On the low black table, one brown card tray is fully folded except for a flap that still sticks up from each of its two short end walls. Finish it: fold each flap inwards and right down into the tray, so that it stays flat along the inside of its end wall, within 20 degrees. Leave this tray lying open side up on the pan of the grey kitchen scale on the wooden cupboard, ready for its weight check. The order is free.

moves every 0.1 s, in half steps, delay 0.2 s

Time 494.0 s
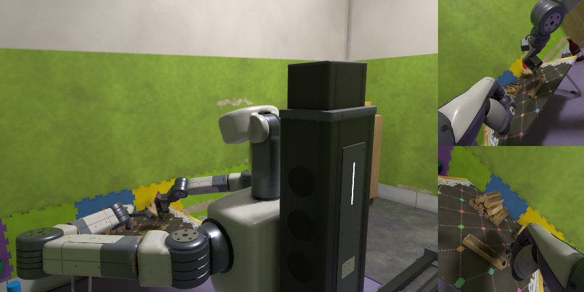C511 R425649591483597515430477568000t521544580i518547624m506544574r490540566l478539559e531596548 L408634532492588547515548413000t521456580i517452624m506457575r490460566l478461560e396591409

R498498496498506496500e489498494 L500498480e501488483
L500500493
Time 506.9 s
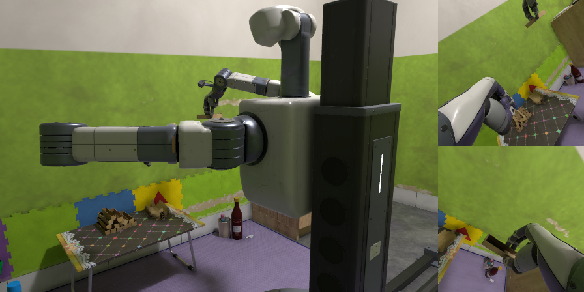C511 R489535637492598516456482588018t515529625i524562626m506562626r490541561l479540555e575511570 L432573539492588546515547413000t521456580i517452624m506457575r490460566l478461560e419529416

B497432501
B497429500
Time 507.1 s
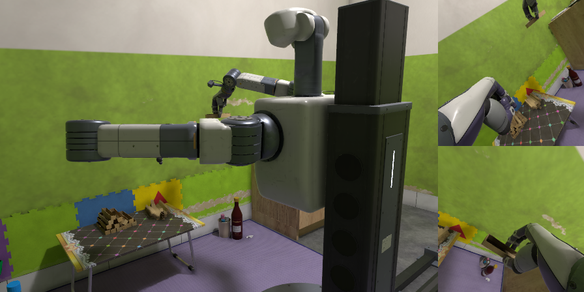C511 R499535645492598516457482588018t515529625i524562626m506562626r490541561l479540555e585511577 L442572547492588546514547413000t521456580i517452624m506457575r490460566l478461560e429529424

B496426500
B496424500
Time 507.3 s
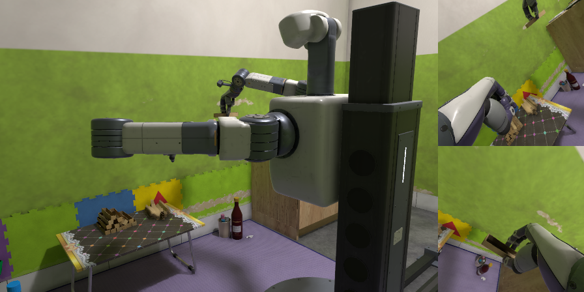C511 R510536653492598516456482588018t515529625i524562626m506562626r490541561l479540555e596511585 L453573555492588546515547413000t521456580i517452624m506457575r490460566l478461560e440529432

B497425500
B497423500
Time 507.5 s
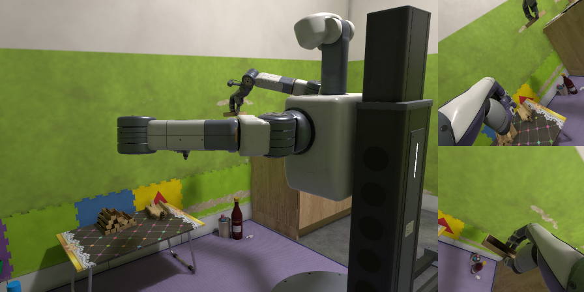C511 R522536662492598516456482588018t515529625i524562626m506562626r490541561l479540555e609511594 L466573564492588546515547413000t521456580i517452624m506457575r490460566l478461560e453529441

B496424500
B496425500
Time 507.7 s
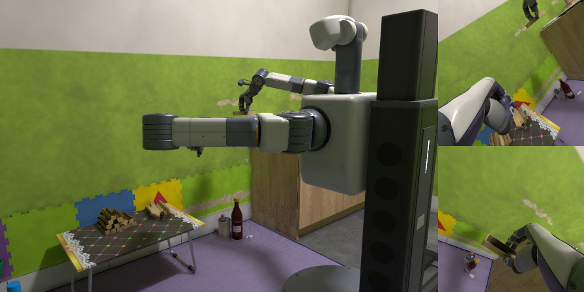C511 R535535672492598516456482588018t515529625i524562626m506562626r490541561l479540555e622511604 L479572574492588546515547413000t521456580i517452624m506457575r490460566l478461560e465529450

B496426500
B497428500
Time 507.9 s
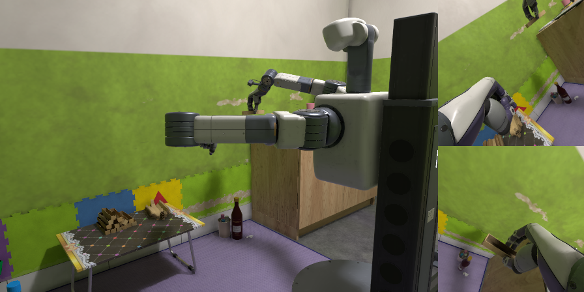C511 R548536681492598516456482588018t515529625i524562626m506562626r490541561l479540555e634511613 L491573583492588546515547413000t521456580i517452624m506457575r490460566l478461560e478529460

B497431500
B497434501
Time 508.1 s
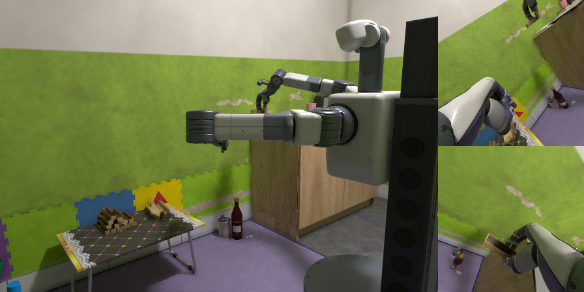C511 R561535690492598516456482588018t515529625i524562626m506562626r490541561l479540555e647511622 L504572592492588546515547413000t521456580i517452624m506457575r490460566l478461560e491529469

B497437501
B497441500
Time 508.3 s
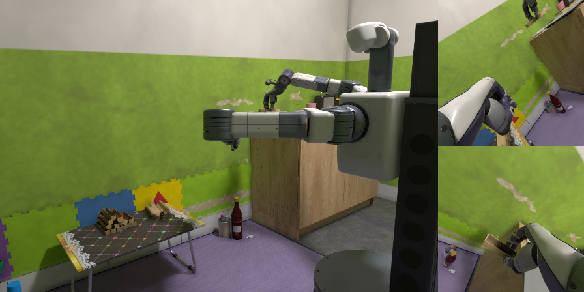C511 R573536699492598516456482588018t515529625i524562626m506562626r490541561l479540555e659511631 L516573601492588546515547413000t521456580i517452624m506457575r490460566l478461560e503529478

B497446500
B497450500
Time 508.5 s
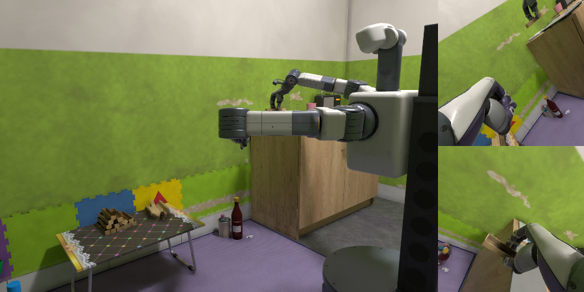C511 R583535707492598516456482588018t515529625i524562626m506562626r490541561l479540555e670511639 L526572609492588546515547413000t521456580i517452624m506457575r490460566l478461560e514529486

B498456500
B498461500
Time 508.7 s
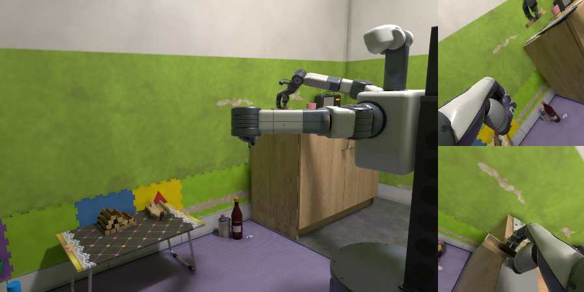C511 R593536714492598516456482588018t515529625i524562626m506562626r490541561l479540555e679511646 L536572616492588546515547413000t521456580i517452624m506457575r490460566l478461560e523529492

B498467500
B499474500
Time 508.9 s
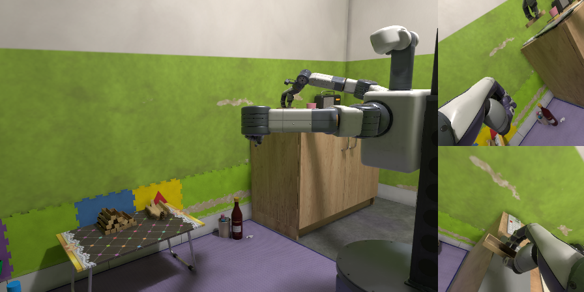C511 R600535719492598516456482588018t515529625i524562626m506562626r490541561l479540555e687511652 L544572621492588546515547413000t521456580i517452624m506457575r490460566l478461560e531529498

B499481500
B499487500
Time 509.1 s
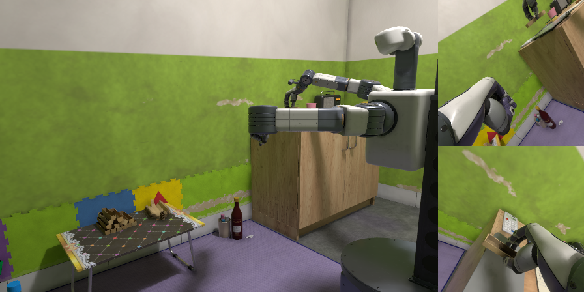C511 R606536724492598516456482588018t515529625i524562626m506562626r490541561l479540555e693511656 L550572625492588546515547413000t521456580i517452624m506457575r490460566l478461560e536529502

hold
hold
